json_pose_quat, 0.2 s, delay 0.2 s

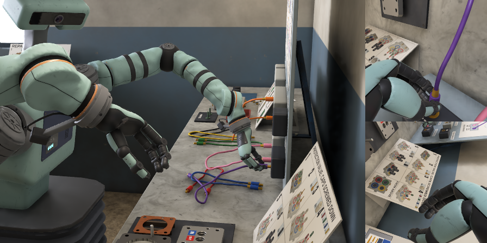R 475 -462 387, 58 -21 -79, 34 94 0, 27, tips 13 20 105, 18 59 106, 4 59 106. L 616 243 131, 64 28 -72, 5 91 41, 8, tips 13 -29 105, 19 -50 106, 4 -48 106. Base. Camera 653 -1130 659, -18 94 -28, 98 19 -2
{"right": {"position": [0.475, -0.462, 0.387], "rotation": [0.320, 0.161, 0.932, -0.056], "gripper": 0.027, "thumb": [0.013, 0.020, 0.105], "index": [0.018, 0.059, 0.106], "middle": [0.004, 0.059, 0.106]}, "left": {"position": [0.616, 0.243, 0.131], "rotation": [0.326, 0.094, 0.922, 0.187], "gripper": 0.008, "thumb": [0.013, -0.029, 0.105], "index": [0.019, -0.050, 0.106], "middle": [0.004, -0.048, 0.106]}, "base": [0.000, 0.000, 0.000]}

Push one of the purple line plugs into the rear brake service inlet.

{"right": {"rotation": [0.320, 0.161, 0.932, -0.057], "index": [0.017, 0.060, 0.106]}, "left": {"position": [0.624, 0.244, 0.131], "gripper": 0.000, "thumb": [0.014, -0.048, 0.097], "index": [0.017, -0.037, 0.101], "middle": [0.004, -0.041, 0.102]}}
